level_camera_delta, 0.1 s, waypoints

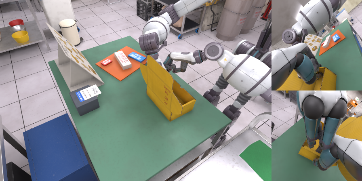R 117 688 692, -7 99 11, 45 13 -88, 4, tips 22 39 152, 29 63 152, 6 65 152. L 168 618 720, -42 90 -9, 83 35 -44, 0, tips 30 -55 100, 26 -60 154, 8 -55 93. Base. Camera 731, -1 72 69, 100 1 0

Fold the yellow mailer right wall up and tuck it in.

R501509501500500500496t503524492i500489495m500497498 L499502500500500500500t500500500i500500500m500500500 B500500500
